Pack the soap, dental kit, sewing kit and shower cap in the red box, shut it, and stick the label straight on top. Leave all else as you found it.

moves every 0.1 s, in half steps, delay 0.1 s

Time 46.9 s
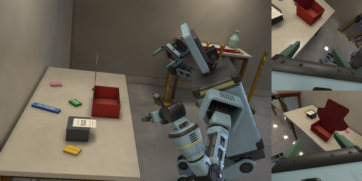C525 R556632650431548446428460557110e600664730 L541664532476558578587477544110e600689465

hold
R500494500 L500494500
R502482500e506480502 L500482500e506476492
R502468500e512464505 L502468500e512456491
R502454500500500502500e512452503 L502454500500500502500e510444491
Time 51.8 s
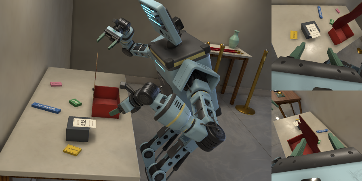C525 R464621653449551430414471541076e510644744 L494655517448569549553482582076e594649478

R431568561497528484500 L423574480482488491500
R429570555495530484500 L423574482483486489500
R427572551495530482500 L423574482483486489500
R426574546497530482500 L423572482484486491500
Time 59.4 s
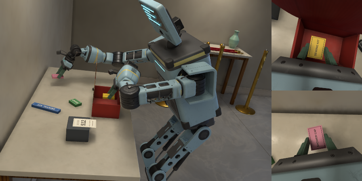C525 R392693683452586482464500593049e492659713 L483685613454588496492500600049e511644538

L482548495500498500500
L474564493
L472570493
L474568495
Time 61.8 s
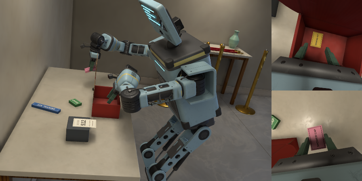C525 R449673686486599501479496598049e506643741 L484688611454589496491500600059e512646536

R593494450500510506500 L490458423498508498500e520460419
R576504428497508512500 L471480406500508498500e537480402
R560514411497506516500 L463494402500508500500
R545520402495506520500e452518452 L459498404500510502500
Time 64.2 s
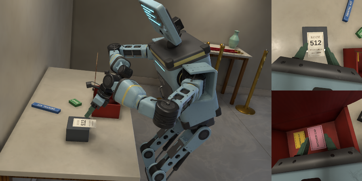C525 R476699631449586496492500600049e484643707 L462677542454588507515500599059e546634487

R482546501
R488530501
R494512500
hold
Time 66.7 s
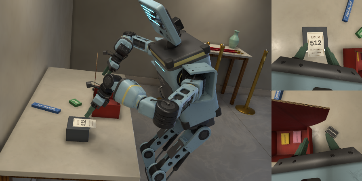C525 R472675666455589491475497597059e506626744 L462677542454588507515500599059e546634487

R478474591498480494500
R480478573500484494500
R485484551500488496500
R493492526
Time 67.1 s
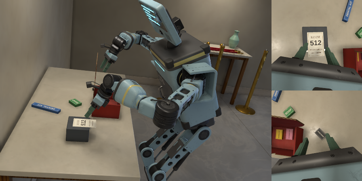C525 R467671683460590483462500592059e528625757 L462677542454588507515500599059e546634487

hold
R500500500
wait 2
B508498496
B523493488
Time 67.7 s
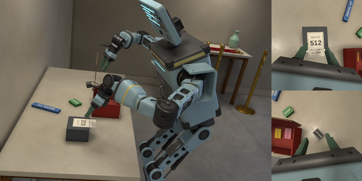C525 R467670685461590483461500592059e531625759 L462677542454588507515500599059e546634487

B537488481
B547485477
B551484476
B547484477
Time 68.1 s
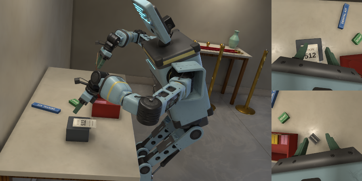C525 R455670692460590485465500594059e523625763 L443677549454588509519500598059e525634491

B538487481
B524492487
B509497495
hold
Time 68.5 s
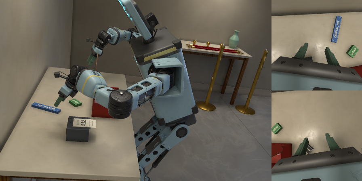C525 R441670702460591487471501596059e513625768 L420677560455589512525500597059e499634497

hold
hold
hold
hold
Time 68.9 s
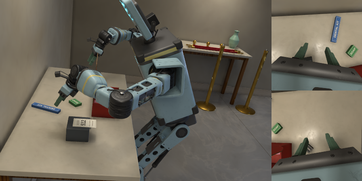C525 R442670702459590487471500596059e514625768 L422677560455588512525500597059e499634497

hold
R502500498500498500515 L500500504
R498504492500490500500 L487510521500500498500
R495506482500482500500 L474520541498500496500
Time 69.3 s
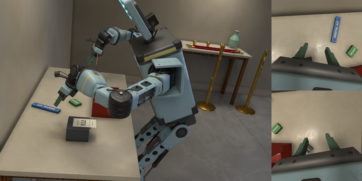C525 R442670702459590487470500595061e514625768 L421677560455588512525500597059e499634497

R493508474500474500500 L461530562498500494500
R493510470500466500500 L452534576498500494500
R494512468500464500500 L450538582498500494500
R494510466500464500500 L450538582498500494500
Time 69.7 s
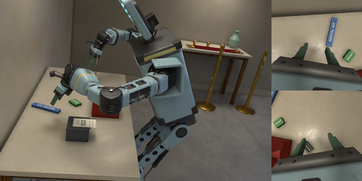C525 R441672696463591480452500588074e510625767 L413683572459590511525500597059e487637509

R496510466498464500500 L450536582496500492500
R496512466498464500500 L452534578496500494500
R494512466500464502500 L463528564498500496500
R496510466500464502500 L474520543500500496500
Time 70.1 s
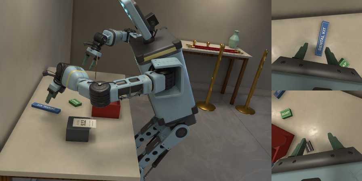C525 R440674689470590470430501572074e505626765 L402691590464593509525500597059e475640529

R496510462500464500500 L485510521
R496512462500464500500
R496512462500464500500
R496512462500464500500e461498480
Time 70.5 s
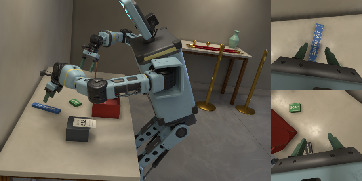C525 R439677681479590463413500550074e498627762 L398694596466594509525500597059e472641537

R496512460500464500500 Le500492496
R494512458500464500500
R496514458500464500500
R496512458500464500500
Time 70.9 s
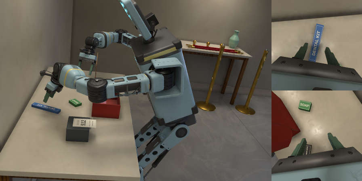C525 R438679672490590458403501524074e489628757 L398694596465593509525500597059e472640536

R496512456500464500500
R496514454500464500500
R496514452500464500500
R494514450500464500500
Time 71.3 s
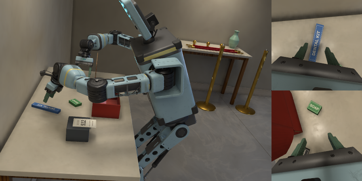C525 R438682662503590457400501496074e479630750 L398694596466593509525500597059e472640536

R493516448500464500500
R493516448500464502500
R493516444500464502500
R491516439500466500500
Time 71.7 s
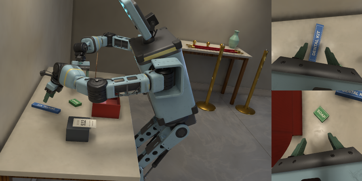C525 R436686651514590460405501468074e469633739 L398694596466593509525500597059e472640536

R489518437500466500500e455506430
R489520435500464502500
R487518433500464502500
R489520435500466500500
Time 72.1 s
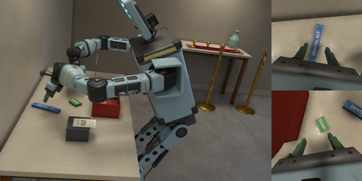C525 R434689637524590465417500444074e460635724 L398694596466593509525500597059e472640536

R490514449500472500500
R494510464500482502500
R495504482500492502500
R498502496
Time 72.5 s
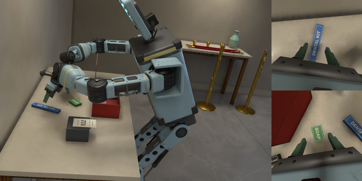C525 R433693626531590471431500428074e455637709 L398694596466593509525500597059e472640536

hold
R500500500500500500500
hold
R502504500 L500504500
R504522498 L496520500
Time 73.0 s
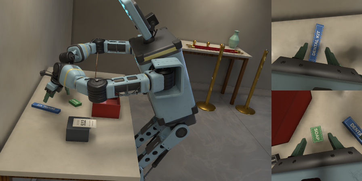C525 R432693625531591471432500427074e454637707 L398694596466593509525500597059e472640536

R508542494 L494540502
R510558492 L492554502
R510562492 L490558502
R510550492 L492548502500502502500
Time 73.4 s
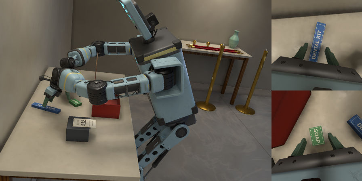C525 R434703624531591471432500427074e455642707 L397703596466593509525500597059e472644538

R506532494 L494530502
R502516498 L496514500
hold
R500500500
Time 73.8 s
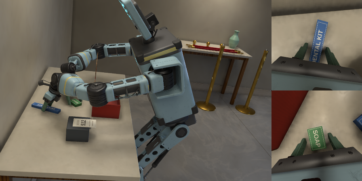C525 R435709623531590471432500427074e456646705 L396709596465593509526500597059e473648541

hold
R500500500502500500470 L502500500500500500471
L500500500
R500500500
hold
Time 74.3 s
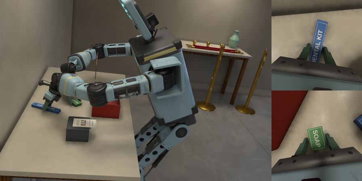C525 R435709623531591472432501427051e456646705 L396709596465593509526500597036e473648541

R500498500 L500498500
R500484500 L500482500
R500464500498500500496 L502464500500500500496
R496446502 L504448498
